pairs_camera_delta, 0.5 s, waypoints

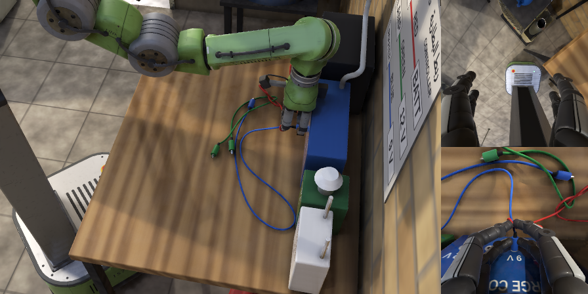R 165 -53 1135, -5 60 80, 12 -79 60, 0, tips 17 -9 145, 18 4 147, -18 11 146, -18 -11 146. L -245 -456 1349, 1 60 80, 56 66 -51, 126, tips 18 74 147, 18 -74 147, -18 -74 147, -18 74 147. Base. Camera 934, -1 -60 -80

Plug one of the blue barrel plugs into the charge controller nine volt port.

R: position x=+1 y=-3 z=-3 grip=+39 thumb thumb_x=+2 thumb_y=-18 thumb_z=+2 index index_x=+0 index_y=+23 index_z=+0 middle middle_x=+0 middle_y=+14 middle_z=+1 ring ring_x=+0 ring_y=-14 ring_z=+1 | L: position x=+0 y=+0 z=+0 | base forward=+0 left=+0 turn_left=+0.0
